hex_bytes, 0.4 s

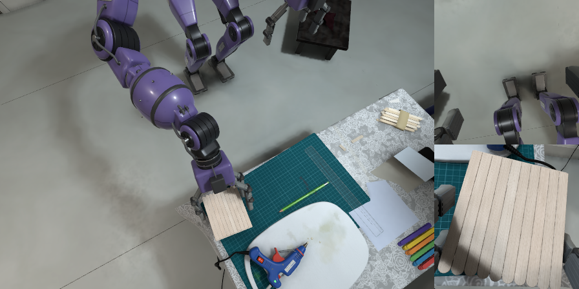R 17 595 22, 24 74 -63, -94 0 -35, 118. L 200 448 502, 0 100 0, -88 0 -47, 128. Camera 638, -1 94 34, 100 1 0

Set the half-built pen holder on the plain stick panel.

8577FF7097FA7FC7FA034800800800800800800000
